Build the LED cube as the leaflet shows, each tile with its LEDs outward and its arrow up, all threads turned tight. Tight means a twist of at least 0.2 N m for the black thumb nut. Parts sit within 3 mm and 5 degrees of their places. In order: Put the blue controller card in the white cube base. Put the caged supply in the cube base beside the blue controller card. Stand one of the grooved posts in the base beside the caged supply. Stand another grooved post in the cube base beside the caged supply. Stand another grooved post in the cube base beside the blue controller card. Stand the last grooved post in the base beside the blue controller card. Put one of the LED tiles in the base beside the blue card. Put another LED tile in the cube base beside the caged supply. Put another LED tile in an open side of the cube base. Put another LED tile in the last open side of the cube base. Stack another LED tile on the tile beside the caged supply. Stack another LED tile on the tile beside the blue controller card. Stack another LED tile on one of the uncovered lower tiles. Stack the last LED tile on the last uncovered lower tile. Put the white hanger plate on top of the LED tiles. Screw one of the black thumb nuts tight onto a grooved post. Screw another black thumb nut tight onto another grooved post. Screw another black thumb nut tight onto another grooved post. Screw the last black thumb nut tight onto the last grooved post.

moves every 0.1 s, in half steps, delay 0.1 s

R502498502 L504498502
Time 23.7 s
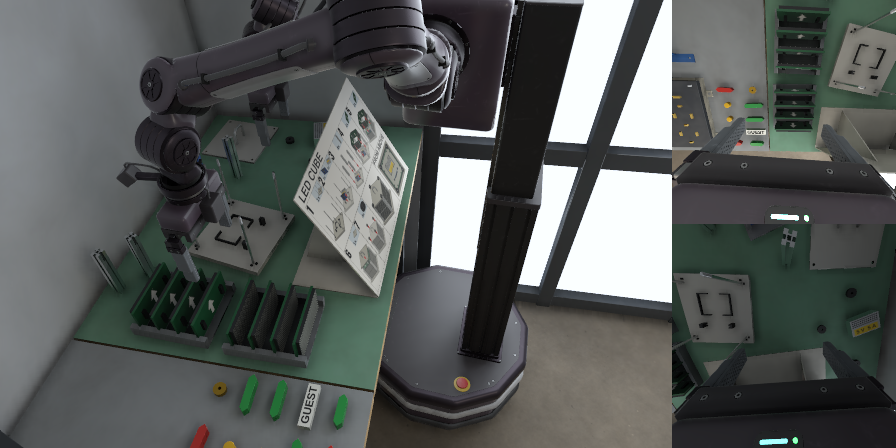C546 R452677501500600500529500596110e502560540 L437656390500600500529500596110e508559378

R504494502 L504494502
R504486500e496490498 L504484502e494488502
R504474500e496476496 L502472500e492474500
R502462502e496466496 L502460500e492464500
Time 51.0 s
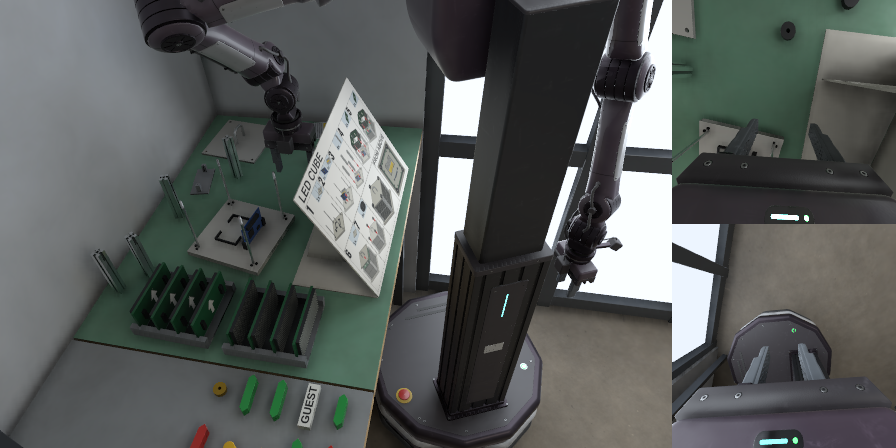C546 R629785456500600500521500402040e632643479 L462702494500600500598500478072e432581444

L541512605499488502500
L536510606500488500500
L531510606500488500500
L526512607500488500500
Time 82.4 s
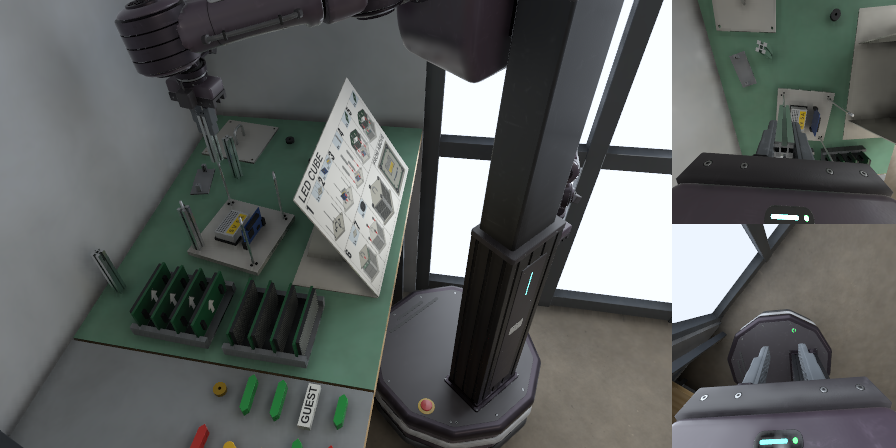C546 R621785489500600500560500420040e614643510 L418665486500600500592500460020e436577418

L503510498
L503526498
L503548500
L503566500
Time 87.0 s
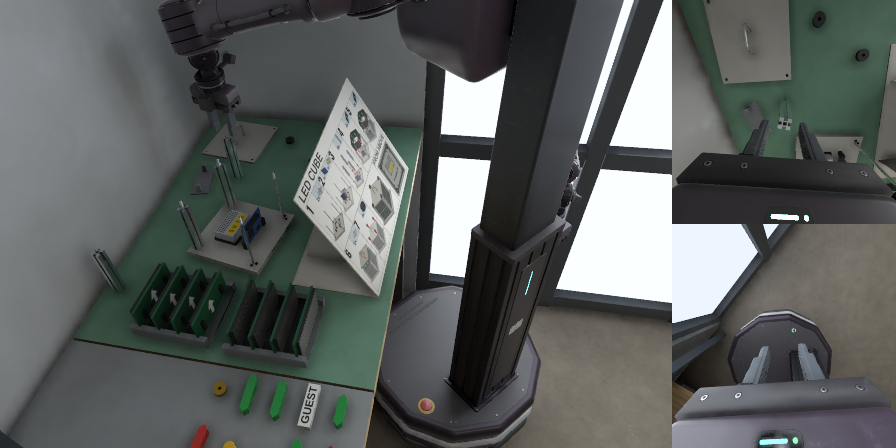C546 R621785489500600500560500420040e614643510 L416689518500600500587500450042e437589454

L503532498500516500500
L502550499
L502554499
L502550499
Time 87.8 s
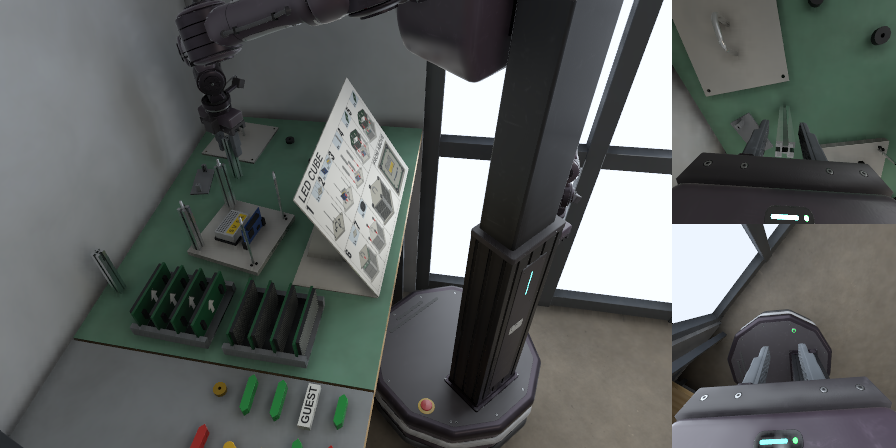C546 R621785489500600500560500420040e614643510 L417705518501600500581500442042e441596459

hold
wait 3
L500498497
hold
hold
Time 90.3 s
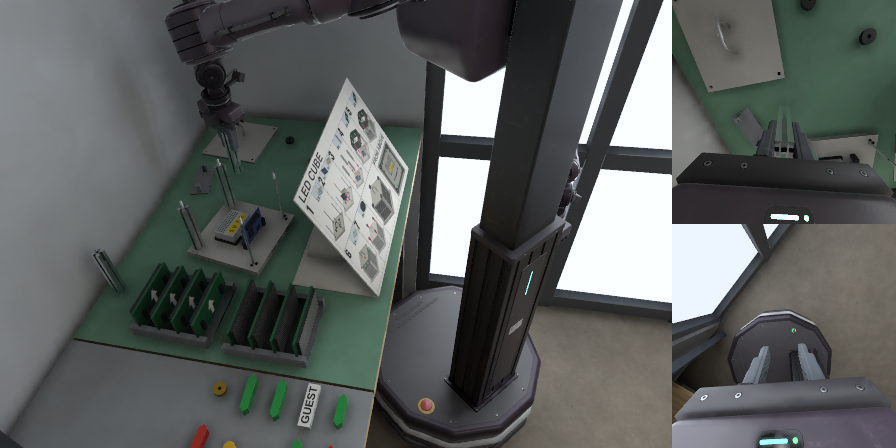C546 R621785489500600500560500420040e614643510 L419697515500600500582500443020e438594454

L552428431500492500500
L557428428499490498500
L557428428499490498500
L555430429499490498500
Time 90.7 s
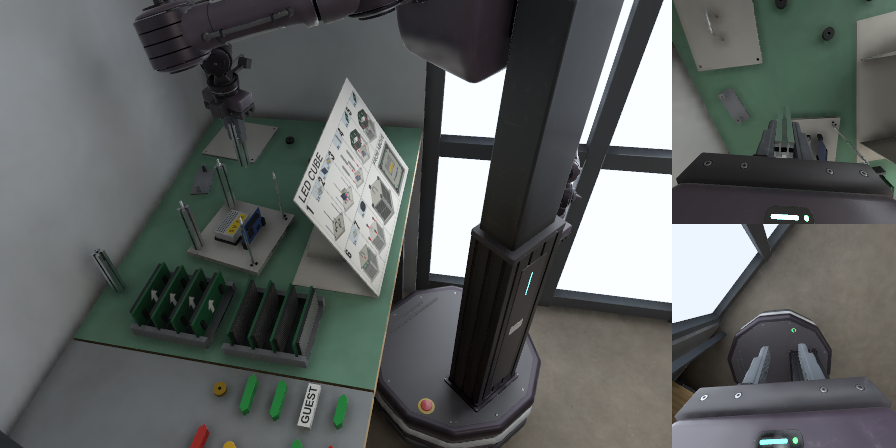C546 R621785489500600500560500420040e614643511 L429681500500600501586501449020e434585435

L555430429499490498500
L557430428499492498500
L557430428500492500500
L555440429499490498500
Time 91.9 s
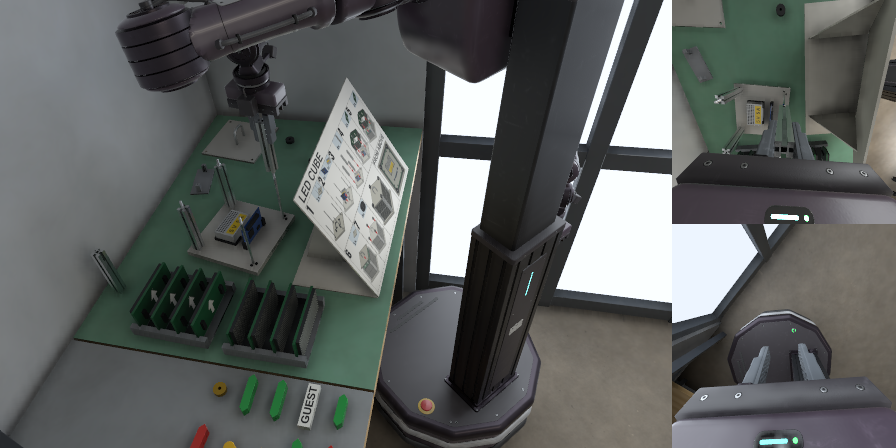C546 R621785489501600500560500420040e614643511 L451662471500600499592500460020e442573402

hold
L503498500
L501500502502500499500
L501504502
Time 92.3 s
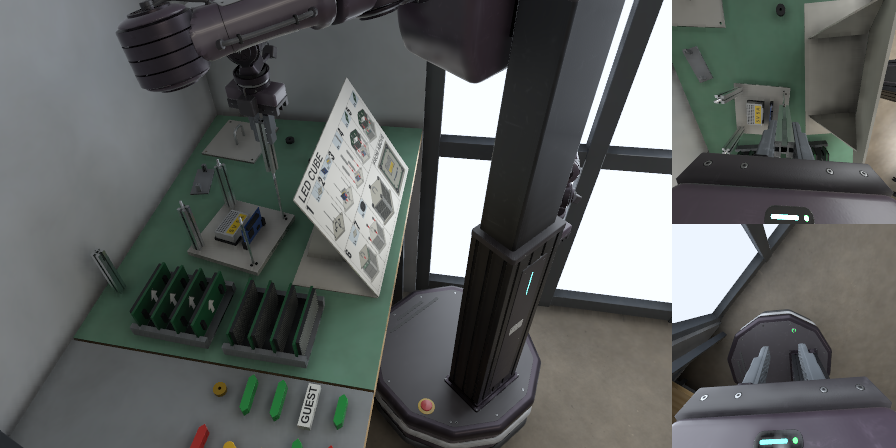C546 R621785489500600500560500420040e614643511 L452662471500600500592500460020e442573402

L503506500
L504506499
L503508498
L503508498
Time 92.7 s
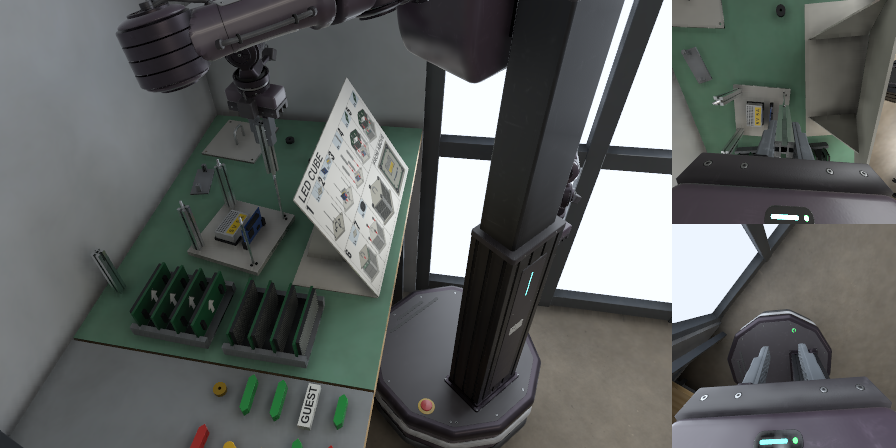C546 R621785489500600500560500420040e614643511 L451663471501600500592499460020e442573402

hold
hold
hold
L503510500
L503526500
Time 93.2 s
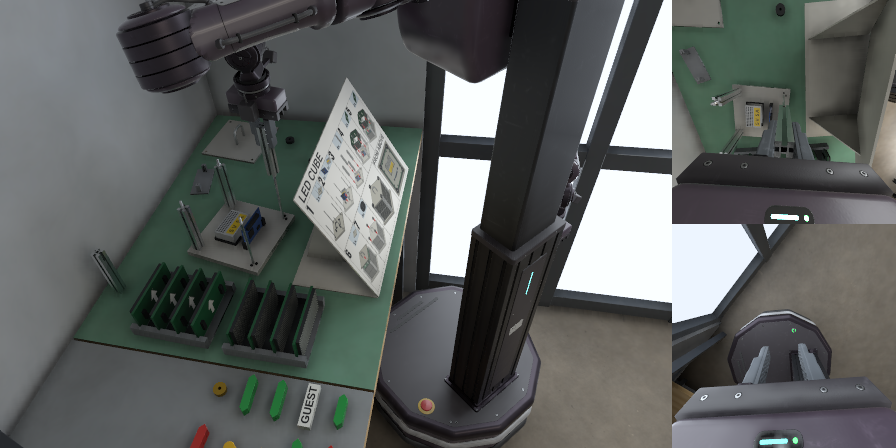C546 R621785489500600500560500420040e614643511 L452664471501600500592499460020e443573402

L503548500
L502566499
L502574499
L503576498
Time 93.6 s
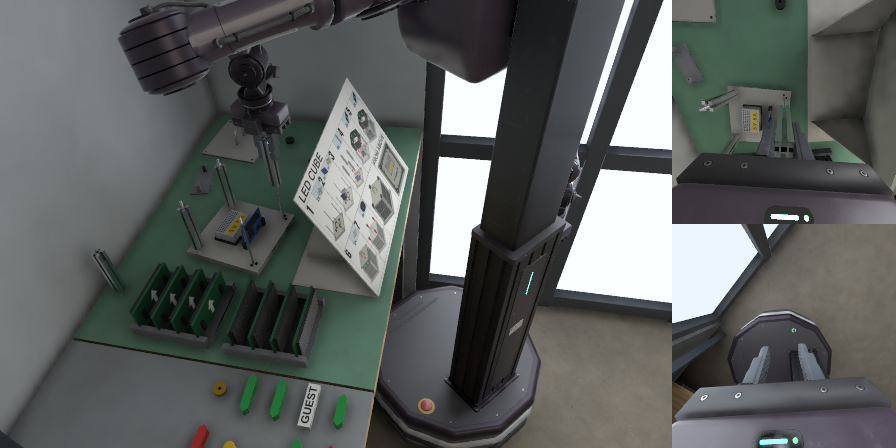C546 R621785489500600500560500420040e614643511 L451675471501600500592499460020e441576405

L503576498e491520526
L502574499
L503560500
L503546500
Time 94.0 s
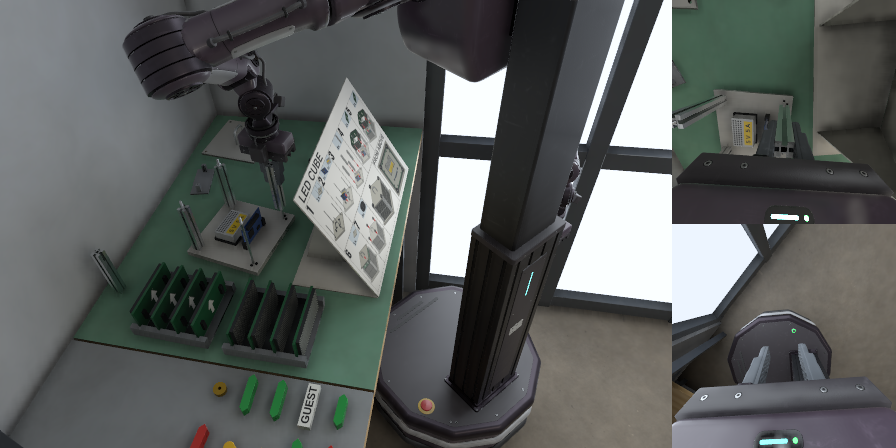C546 R621785489501600500560500420040e614643510 L452693471501600500592499460020e439581410

L503530500
L502516499
L502506499
hold
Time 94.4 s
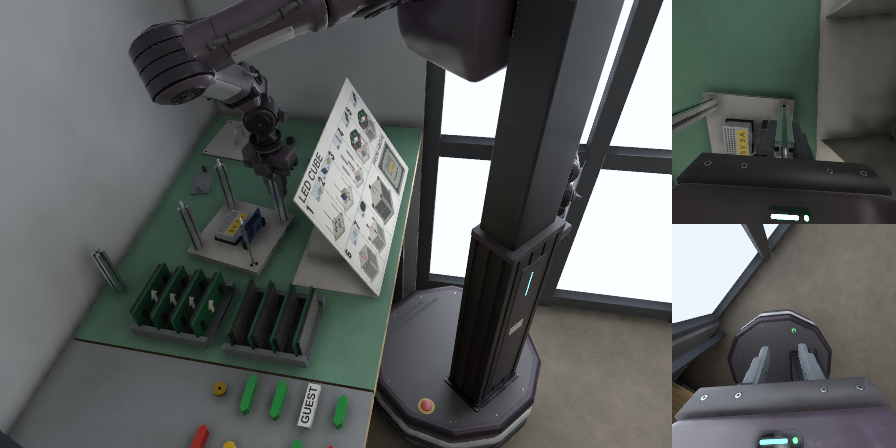C546 R621785489500600500560500420040e614643510 L452700471501600500592500460020e439585413

hold
L503498500501500502512
hold
hold
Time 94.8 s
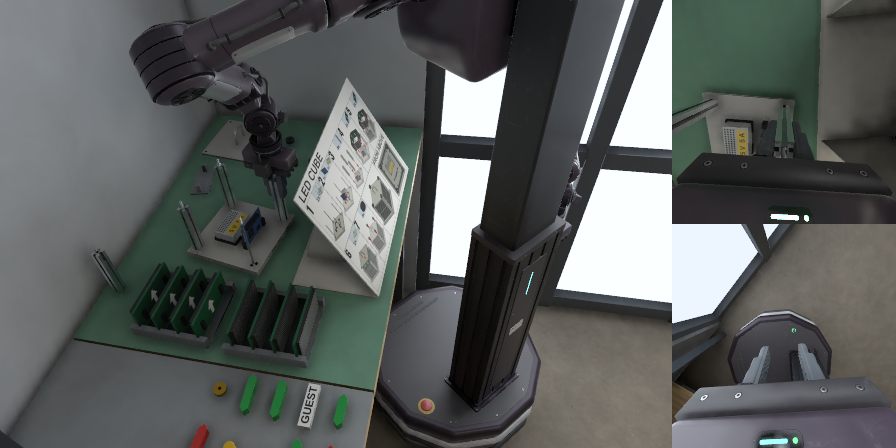C546 R621785489500600500560500420040e614643510 L452701471500600501592500460020e439585413

hold
hold
hold
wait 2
L503484498500498500510
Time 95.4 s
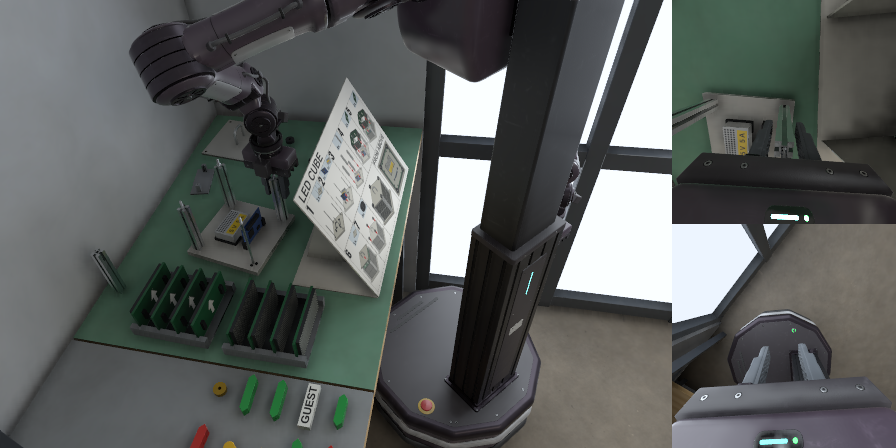C546 R621785489500600500560500420040e614643510 L452701471500600501592500460032e439585413

L501468494
L492446481500492500500
L483430466502484499500
L464440442503472498500
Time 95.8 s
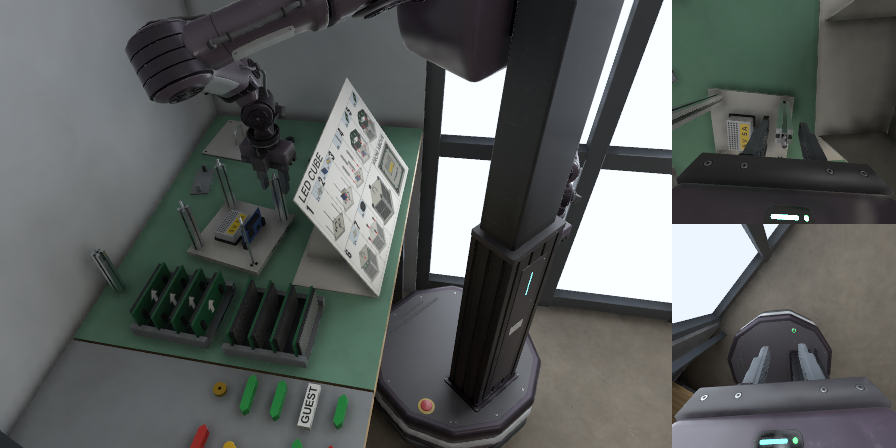C546 R621785489500600500560500420040e614643510 L451694469500600501593500463042e440581409

L444462422504460499500
L427482417504452499500
L412492425507446500500
L402496437507444500500e524482468
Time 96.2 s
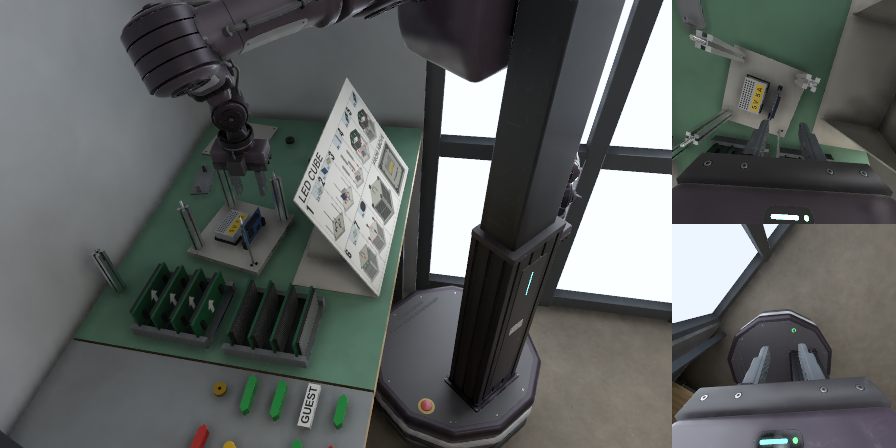C546 R621785489500600500560500420040e614643510 L439685454500600504600500491042e448570393

L396498447506444501500e514496482
L391496457507446503500
L387496462507446503500
L385496469505446504500
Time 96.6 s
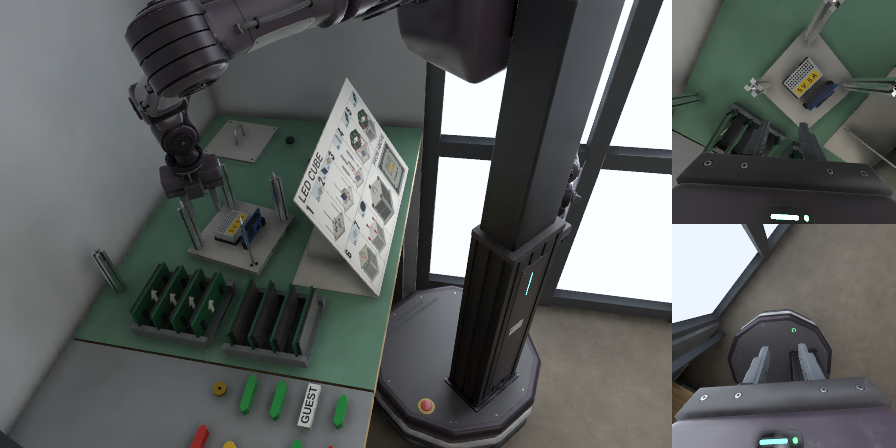C546 R621785489500600500560500420040e614643511 L415684442497600509594500534042e451567389

L384496472503444505500
L384496472505444507500
L384496472505446507500
L388496469503448505500
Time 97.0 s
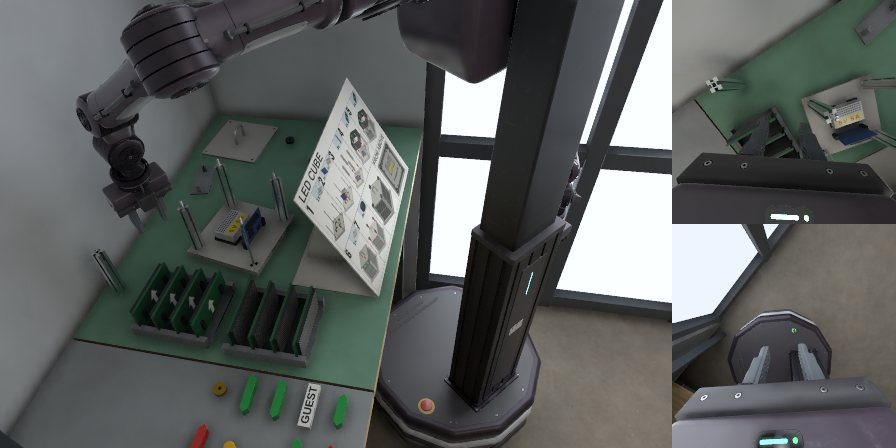C546 R621785489500600500560500420040e614643511 L389684435490599510572500570042e447571395

L397496465502450506500
L418502467502460506500
L443508475502470506500
L470516485501482504500
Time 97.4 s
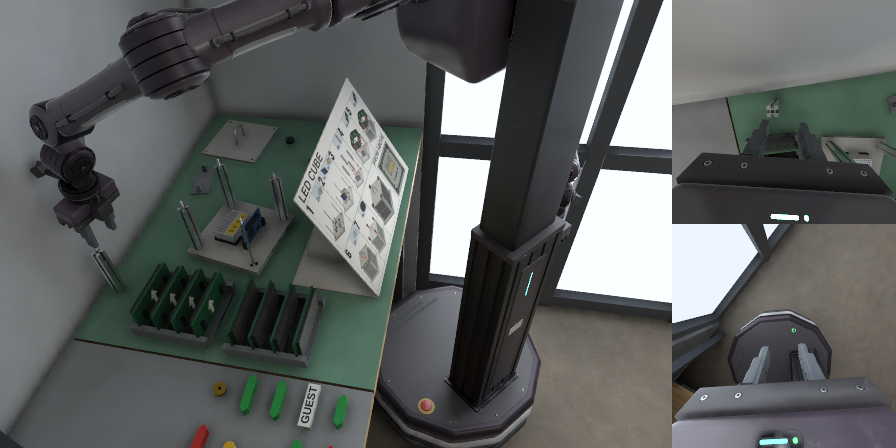C546 R621785489500600500560500420040e614643511 L366684428484598508542499591042e441578406

L490522493
L500514497
L504504499498500501500
hold
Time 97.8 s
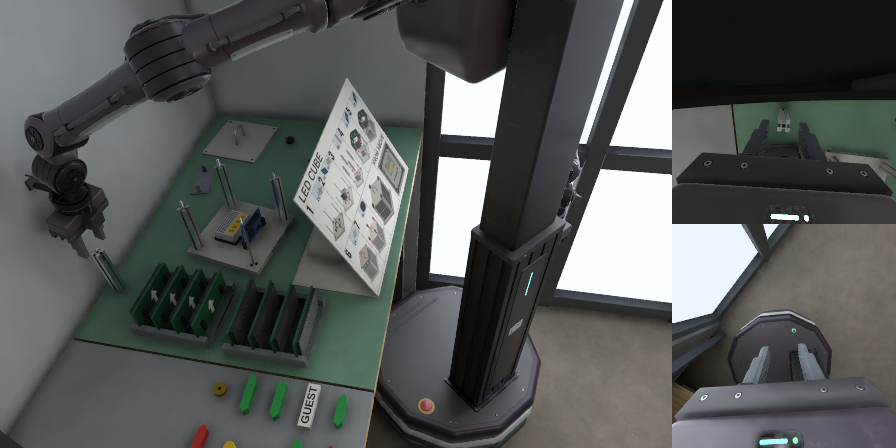C546 R621785489500600500560500420040e614643511 L361688426482598507534499594042e439582411

hold
L503506498
L504516499500502500500
L504534502
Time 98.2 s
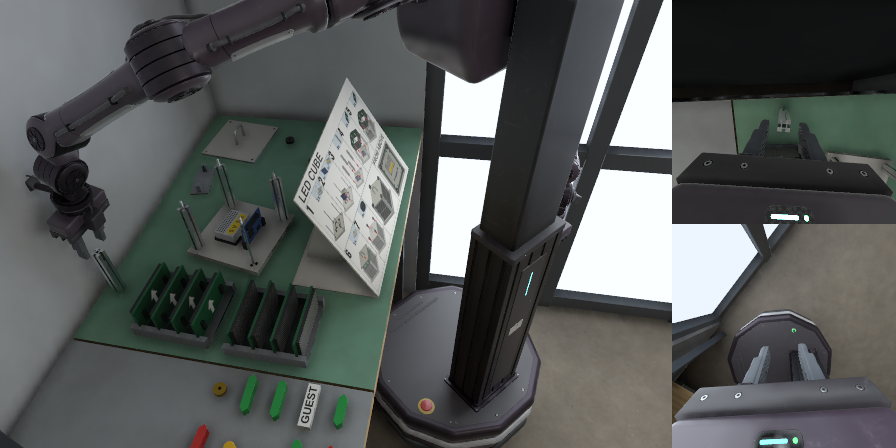C546 R621785489500600500560500420040e614643511 L361689426481598507534500594042e439583411

L503548500e494530533
L503550500e495532538
L503542500e500536532
L504530499
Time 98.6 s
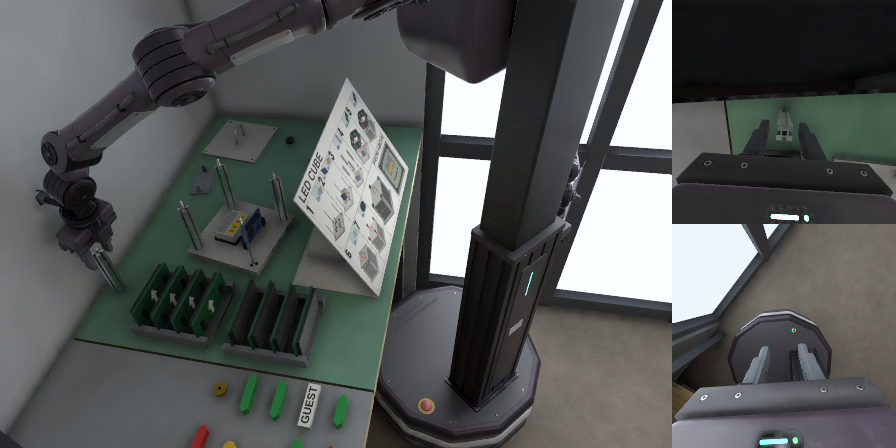C546 R621785489500600500560500420040e614643511 L361699426482598507535500594042e438588418

L503518498
hold
L504500499
hold
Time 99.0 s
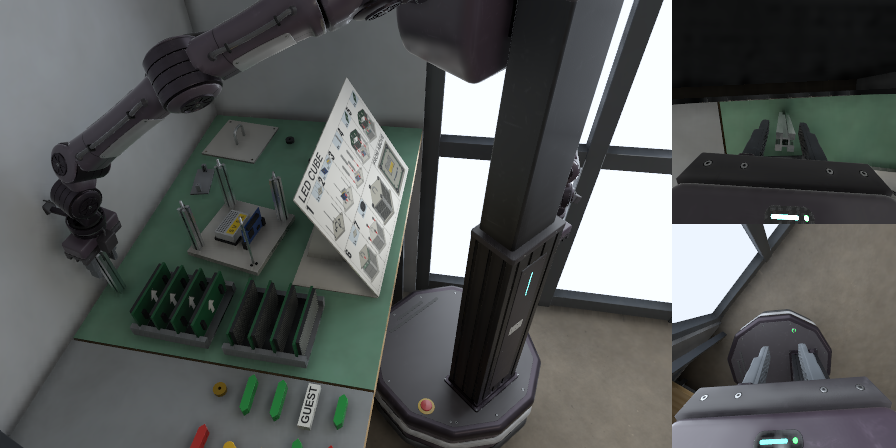C546 R621785489500600500560500420040e614643511 L361704426482598507535500594042e439593421

hold
L503496500500502500460
L503496500500502500460
L503496500500500500460
hold
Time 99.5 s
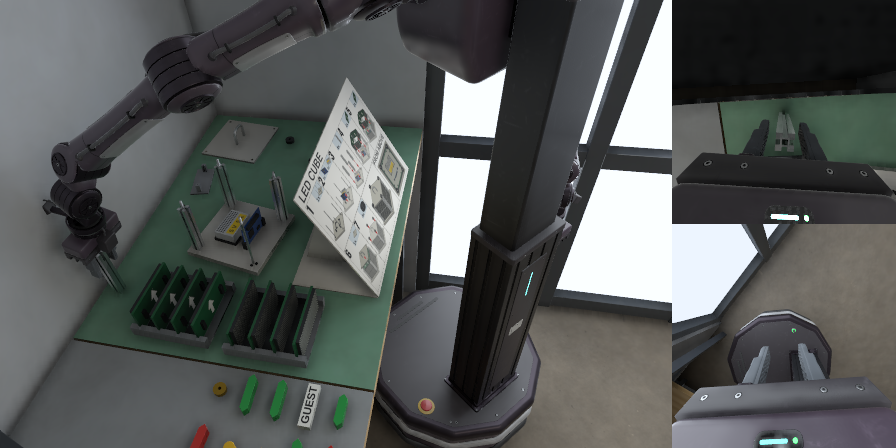C546 R621785489500600500560500420040e614643511 L361704426482598507536500593041e439593421

L504498499501500502474
hold
L504498499500500500500
hold
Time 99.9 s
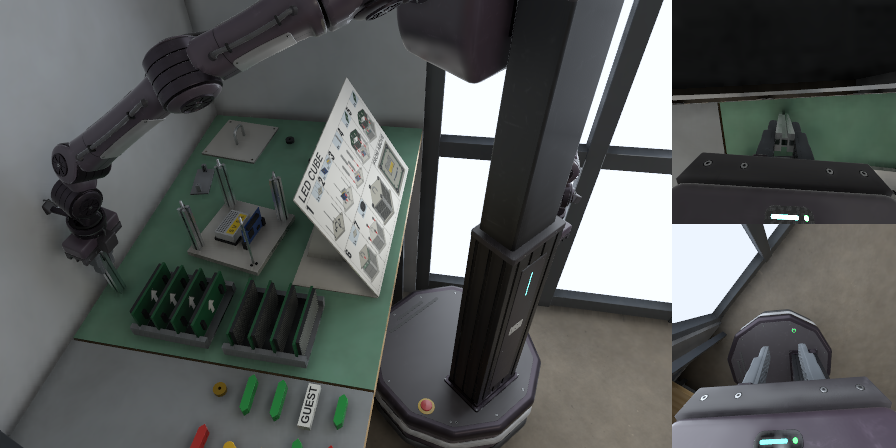C546 R621785489500600500560500420040e614643511 L361704426481598507535500594020e439593420

hold
hold
hold
hold
L504484499
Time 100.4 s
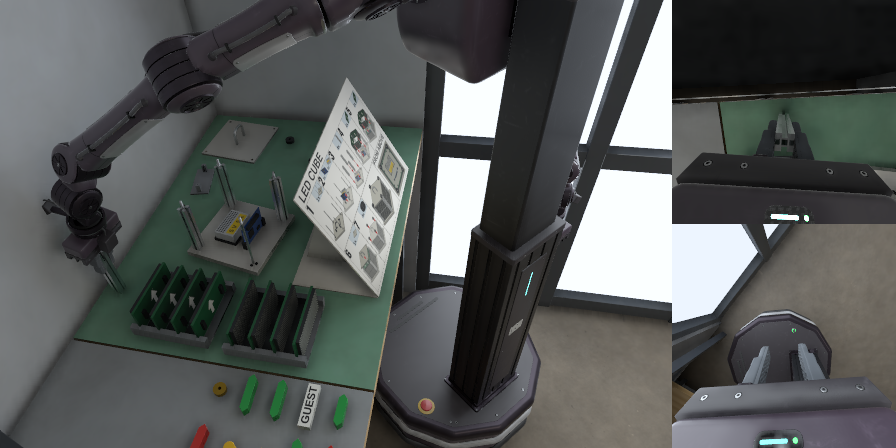C546 R621785489500600500560500420040e614643511 L361704426481598507535500594020e439593421

L507468500500502500500
L521450502500512500500
L545436508500526500500
L569428510500540500500
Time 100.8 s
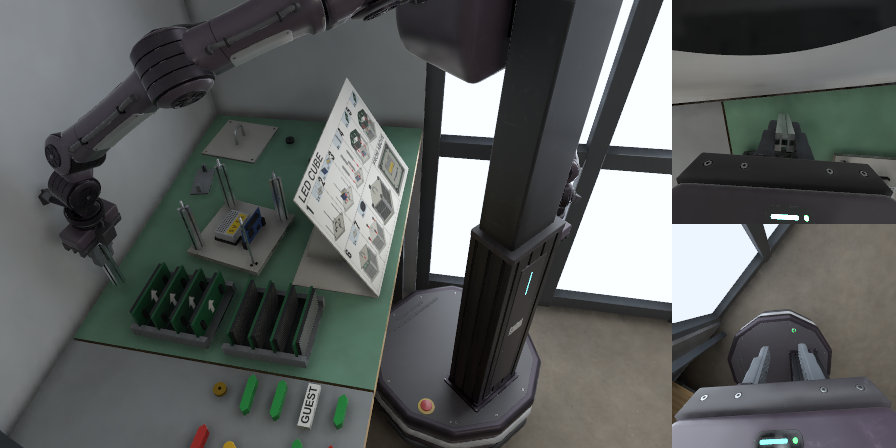C546 R621785489501600500560500420040e614643511 L364697426482598508542500591020e439586414

L585426513500550500500
L596430515502556499500
L602436516502560499500
L606442518502564499500
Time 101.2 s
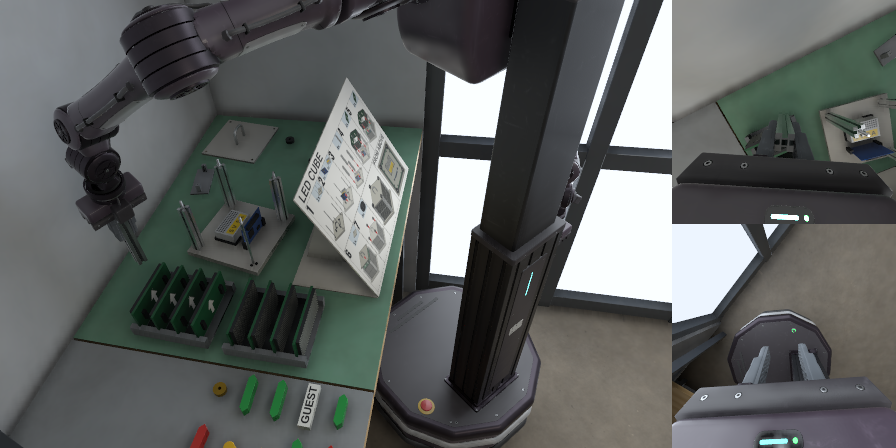C546 R621785489500600500560500420040e614643511 L383681429486598514573501568020e447571395

L609446518500566497500
L610446517499568498500e552464453
L611446514500568500500
L611446514502566499500
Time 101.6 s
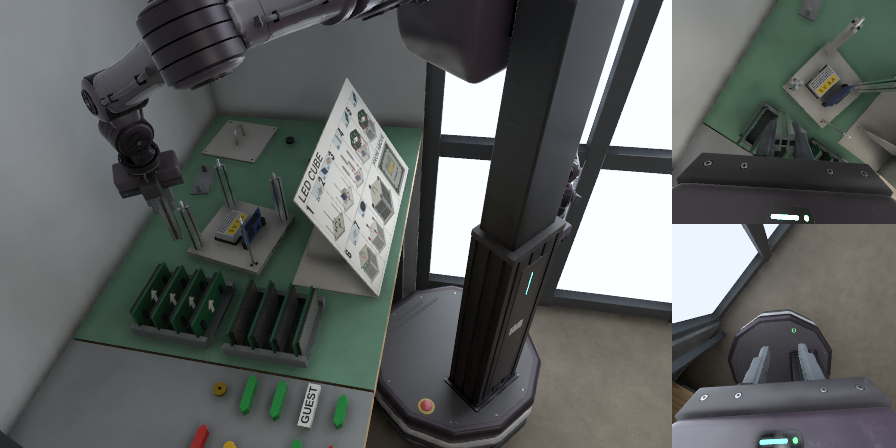C546 R621785489500600500560500420040e614643511 L407669433494598519597501524020e459561382

L611448514500564497500
L601454514500560497500
L590464512502554499500
L567480509500540500500
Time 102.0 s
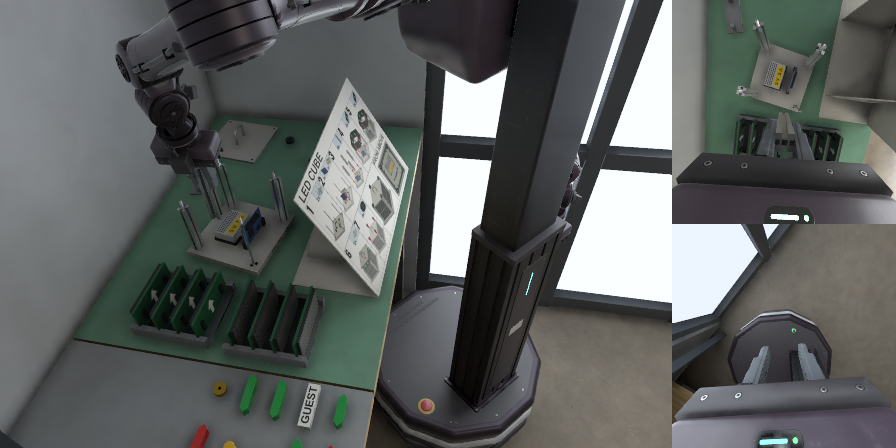C546 R621785489500600500560500420040e614643511 L429659436504598520597500478020e469553376

L543498506499526498500
L522512504499514498500
L508522501502506499500
L503516500
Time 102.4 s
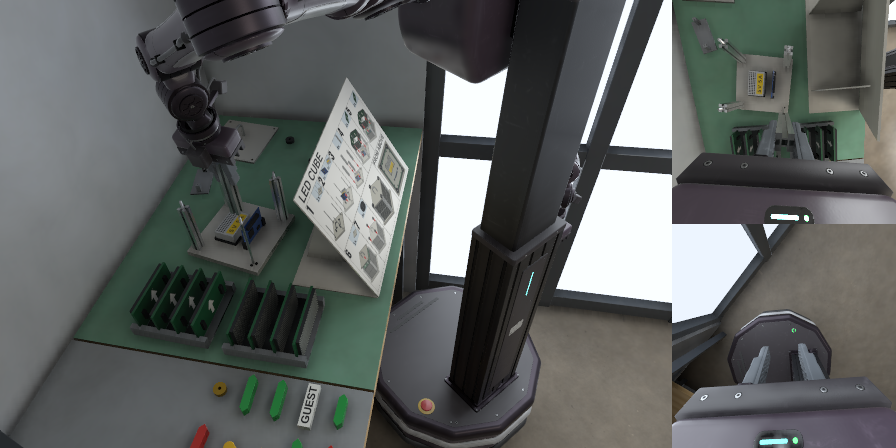C546 R621785489500600500560500420040e614643511 L437659437508598518592500461020e472550376

L503506500500500500500
hold
hold
hold
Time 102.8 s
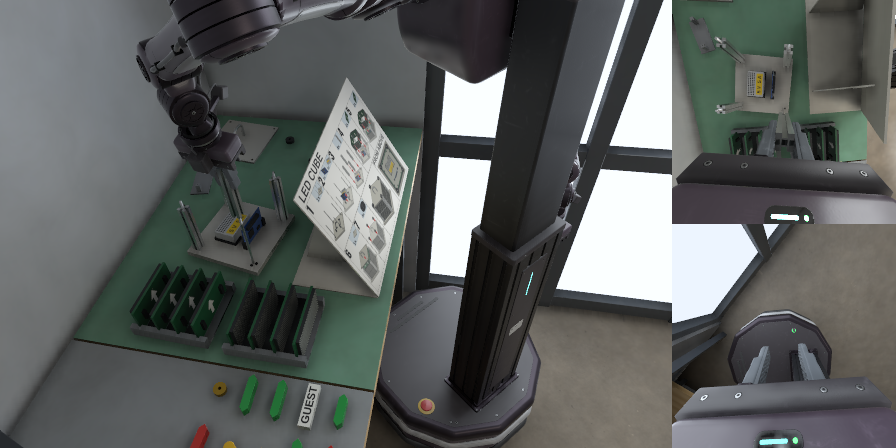C546 R621785489500600500560500420040e614643511 L437661437508598519592500461020e471551376

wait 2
L503500500
L503504500
L503506500
L503508500
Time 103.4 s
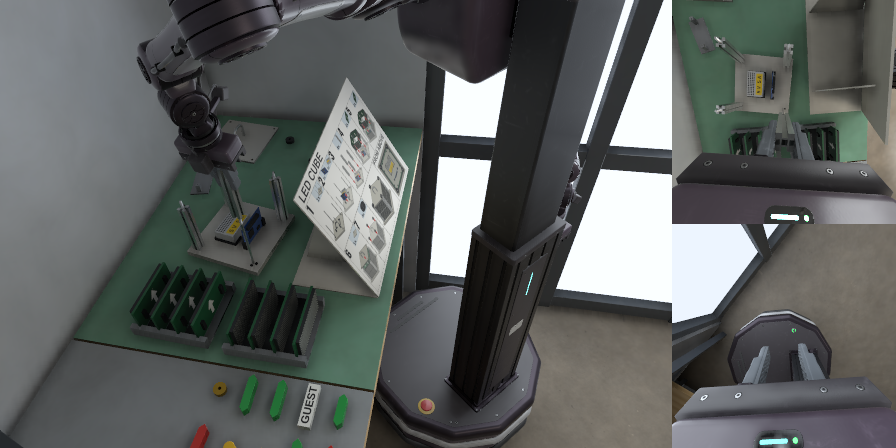C546 R621785489500600500560500420040e614643511 L437662437508598519592500461020e470551376

L503508500
L503506500
hold
hold
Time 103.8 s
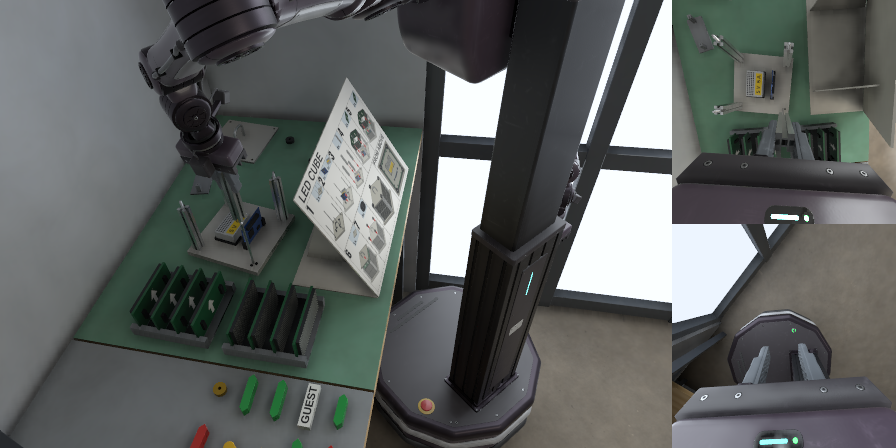C546 R621785489500600500560500420040e614643511 L437664437508598519592500461020e469552377

hold
hold
hold
L501498502
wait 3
L504510502
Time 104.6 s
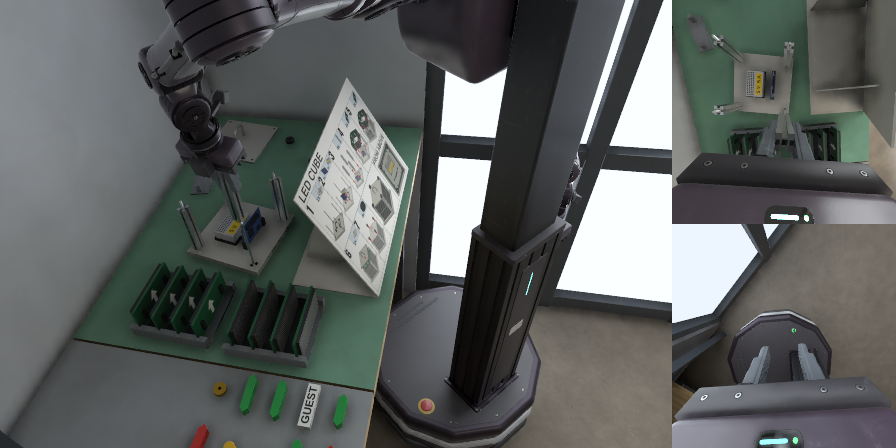C546 R621785489500600500560500420040e614643511 L437664437508598518592500461020e469552377

L504526502
L503548500e479522508
L503566500
L503576500
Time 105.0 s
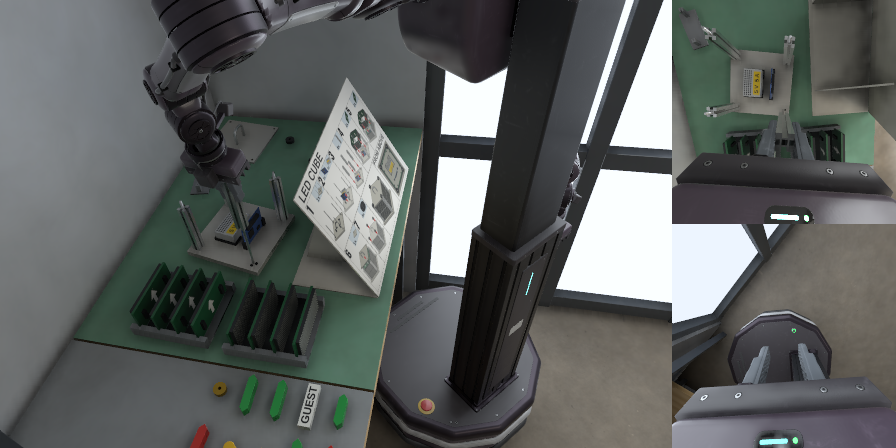C546 R621785489500600500560500420040e614643510 L437672437508598518592500461020e466554378

L503578500
L504576502
L504572502
L503560500
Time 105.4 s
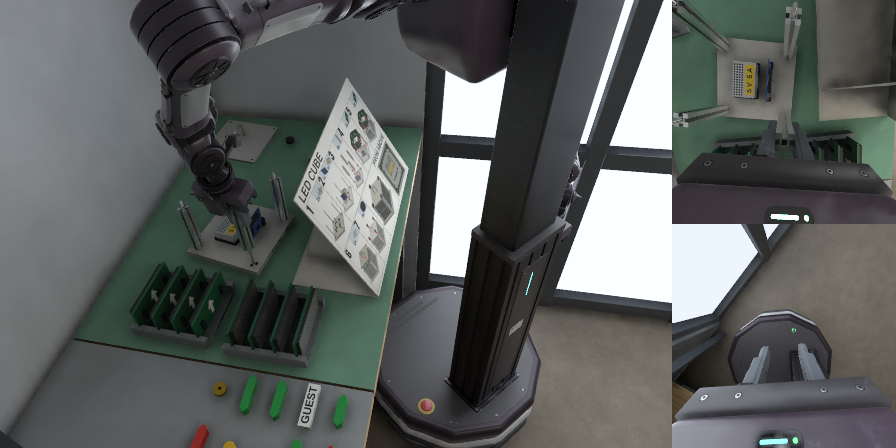C546 R621785489500600500560500420040e614643510 L437690437508598518592500461020e457561384

L503546500
L503530500
L503516500
L503506500
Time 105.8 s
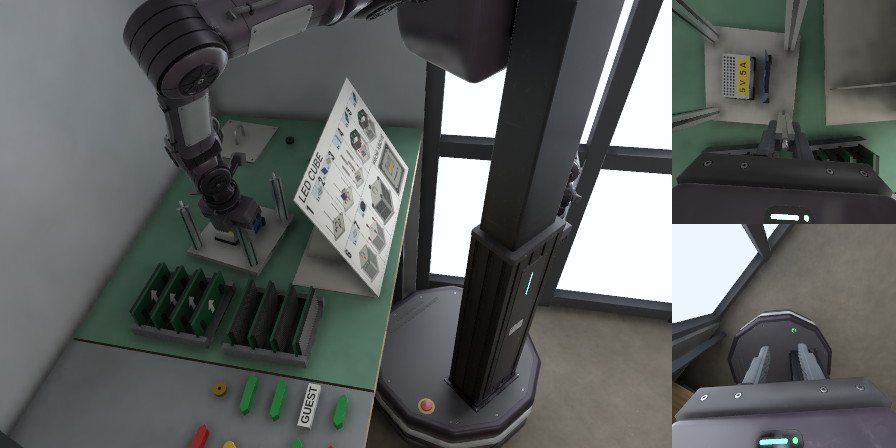C546 R621785489500600500560500420040e614643510 L437699437508598518592500461020e451567389

hold
hold
L503498500500500500512
hold
hold
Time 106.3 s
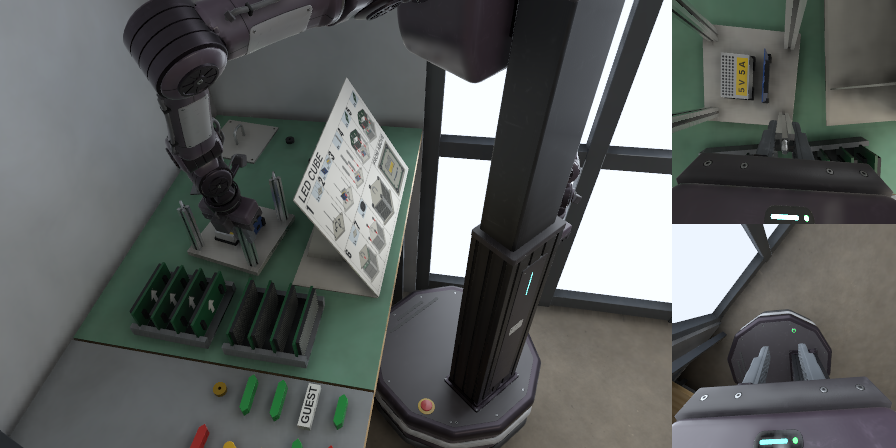C546 R621785489500600500560500420040e614643510 L437700437508598518592500461020e451568390

hold
L503498500
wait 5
L502498499
hold
hold
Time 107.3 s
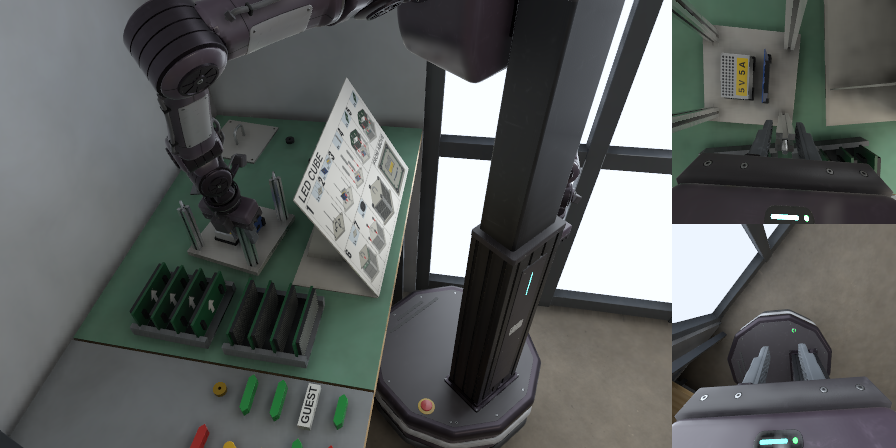C546 R621785489500600500560500420040e614643510 L437700437508598518592500461032e451568390

hold
L502486499
L503470500
L503446500
L504428499
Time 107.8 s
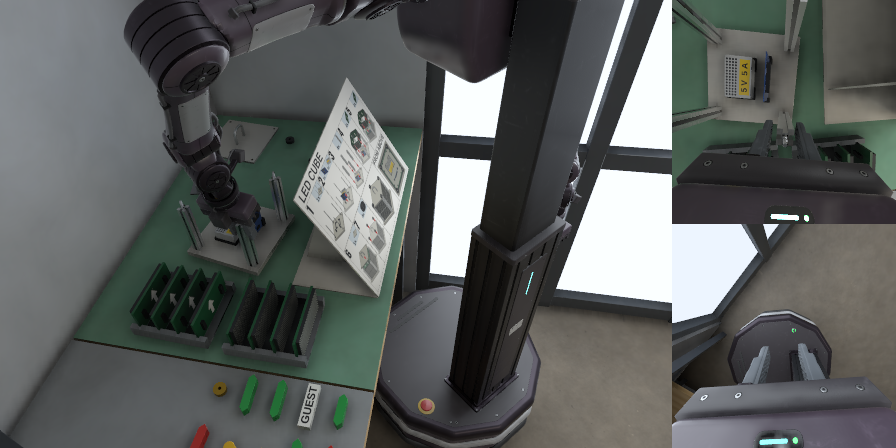C546 R621785489500600500560500420040e614643510 L437696437508598518592500461032e452566388

L504424495500498500500e542466465
L502432489498498501500e541472468
L502458464494496502500
L502486437492492503500
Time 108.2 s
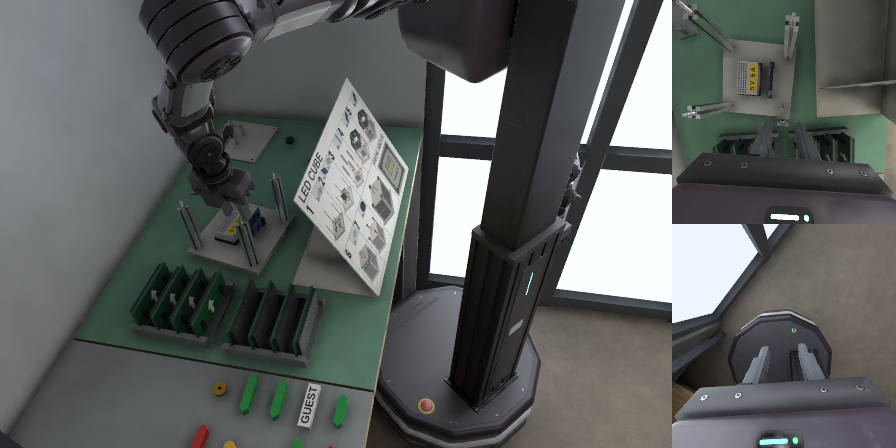C546 R621785489500600500560500420040e614643510 L437680435507598517592500462032e461558381

L503518417488488504500
L503542404486486505500
L502554403486486505500
L503554404486488505500
